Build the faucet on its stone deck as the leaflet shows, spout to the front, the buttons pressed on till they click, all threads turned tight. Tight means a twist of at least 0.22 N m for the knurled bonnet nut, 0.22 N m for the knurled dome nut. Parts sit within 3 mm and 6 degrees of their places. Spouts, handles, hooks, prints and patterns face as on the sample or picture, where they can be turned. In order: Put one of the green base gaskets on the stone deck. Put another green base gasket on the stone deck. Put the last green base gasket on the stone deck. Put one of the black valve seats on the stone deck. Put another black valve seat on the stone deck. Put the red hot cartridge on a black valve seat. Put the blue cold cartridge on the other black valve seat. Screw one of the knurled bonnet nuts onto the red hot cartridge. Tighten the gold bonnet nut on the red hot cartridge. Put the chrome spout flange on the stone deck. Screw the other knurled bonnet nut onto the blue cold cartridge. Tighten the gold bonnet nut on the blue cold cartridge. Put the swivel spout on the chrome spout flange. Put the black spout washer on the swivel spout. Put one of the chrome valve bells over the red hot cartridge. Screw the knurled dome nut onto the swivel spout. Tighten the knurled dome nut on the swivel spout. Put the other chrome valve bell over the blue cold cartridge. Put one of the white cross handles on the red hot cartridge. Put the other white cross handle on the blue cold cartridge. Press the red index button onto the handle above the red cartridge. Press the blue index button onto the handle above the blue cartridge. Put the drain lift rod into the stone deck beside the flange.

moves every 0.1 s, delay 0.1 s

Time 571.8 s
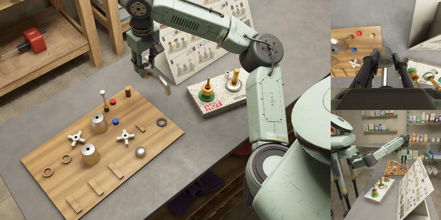C552 R486695450499600500578500563036e566668433

R555492503498506499500e546498492
R554493503498506499500e548490485
R553494503499506499500e546489482
R554496503499506498500e543496483
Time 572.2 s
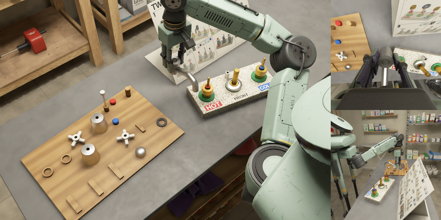C552 R509692451500600499583500556036e587666429

R555497504498506499500e541503484
R554497504498506499500e540503481
R554498504498506499500e538500478
R554499503499506499500e537495473
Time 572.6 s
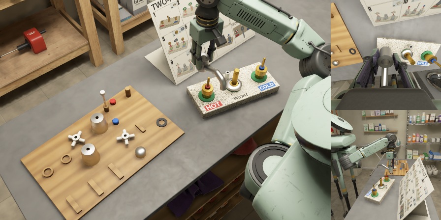C552 R532691453500600498588501548036e605666422

R552500504499506499500e534497473
R547502503499505499500e528503478
R537503502499504499500e521505484
R525504501e514499486
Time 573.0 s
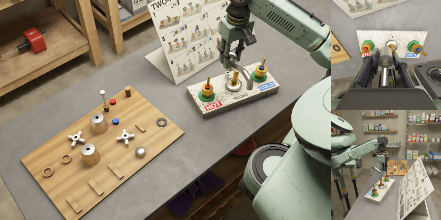C552 R553692454501600497591501541036e621666411

R513502501e506495491
hold
hold
hold
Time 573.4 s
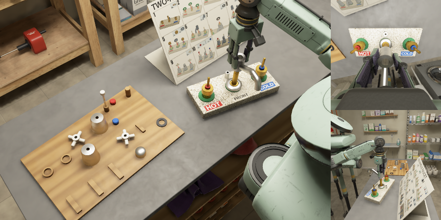C552 R558693455501600497592500540036e625665406

R500502499498498499500
R500505499496496499500
R500508499497496499500
R500510500
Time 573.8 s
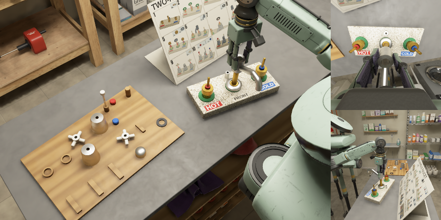C552 R558695454502600494590500544036e624667408

R500514500
R500519500e505507499
R500523500e505501495
R500525500e505496492
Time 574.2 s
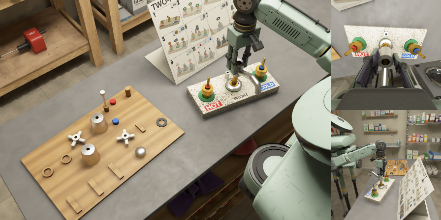C552 R558700454503600495590500544036e625668408

R500524500e505500495
R500522500e504504498
R500519500e504508500
R500518499
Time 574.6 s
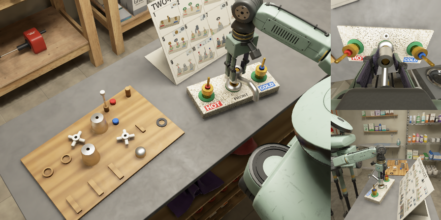C552 R558707454503600495590500544036e627668406

R500517499
R500516500
R500511500
hold
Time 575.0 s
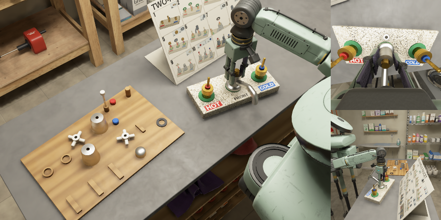C552 R558711454503600495590500544036e628670406

R500506499
R500502499
R500501499
hold
hold
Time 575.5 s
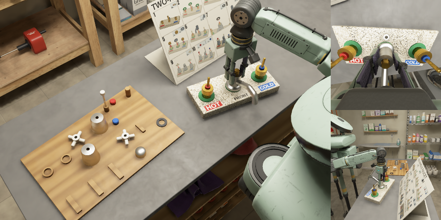C552 R558711454503600495590500544036e628670406

R500501499500500500516
hold
hold
hold
hold
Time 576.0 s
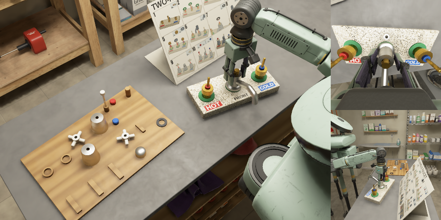C552 R558711454503600495590500544047e628671406

hold
hold
hold
R500491501
R499479500e495488499
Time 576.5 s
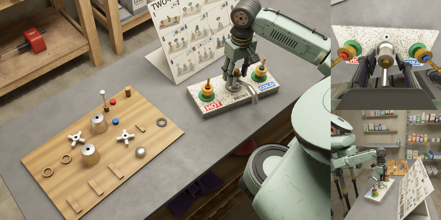C552 R558711454503600494590500544052e628670406

R495466497e491483500
R488459493e487487506
R476464487e483495514
R464472480500500500503e479498519
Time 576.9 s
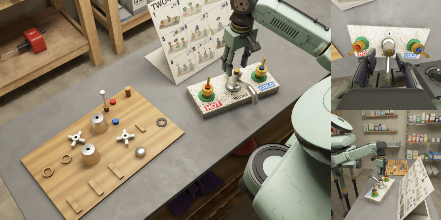C552 R555696452503600495590500544052e624665407

R457483475501500500500e476498520
R455493474501500501500e475499520
R454500474501500501500e473500520
R454505474e472501519
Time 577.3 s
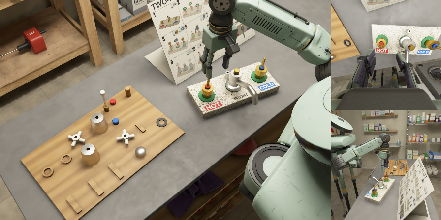C552 R536690442502600496590500544055e614664415

R453510473501500501500e471498517
R455514474e472495513
R456519475e471497513
R458524476501500501500e470505516
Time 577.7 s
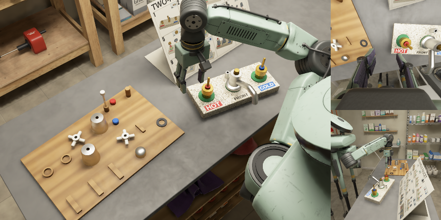C552 R517695431502600498590499544055e602663422

R461529478501500502500
R465534480501500502500
R472539484
R479542488501499501500e485512510
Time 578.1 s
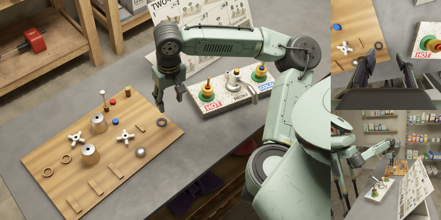C552 R500710421501600499590499544055e587666429

R488536494e493510506
R495525498
R499513500
hold
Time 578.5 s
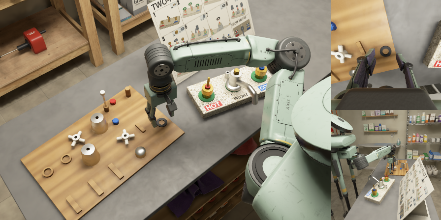C552 R496721419501600500589499545055e585669431

hold
R500500500
R500501500
R500506501
R499511502
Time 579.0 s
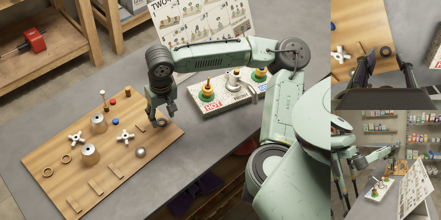C552 R496721419500600500589500545055e585670432

R499513502
R499511501500500500474
R500507500
R500503500
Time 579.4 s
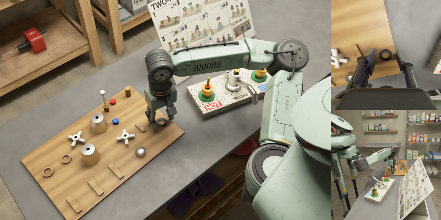C552 R496726420500600500589500545054e585672432

hold
hold
hold
R500490500
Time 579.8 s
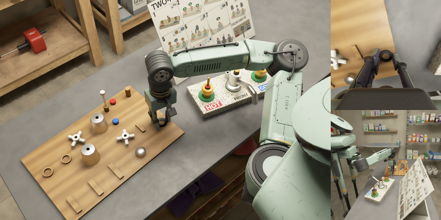C552 R496727420500600500589500545033e585673433

R501478501500500500495
R506464503e505484493
R512455506e510481490
R521454512e517485489
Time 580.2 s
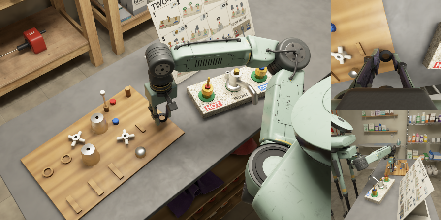C552 R497718420500600500589500545033e586669431

R529458517e523490488
R537465521e529496487
R542472523e532500487
R545479525e533505487
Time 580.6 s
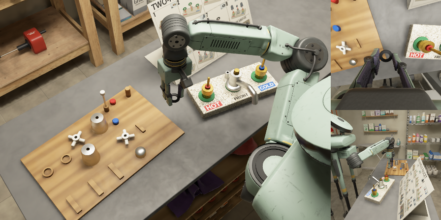C552 R511699428499600500589500545033e599665425

R546484526e532507487
R548489527e534502481
R549493528e534496476
R549497527e531500477
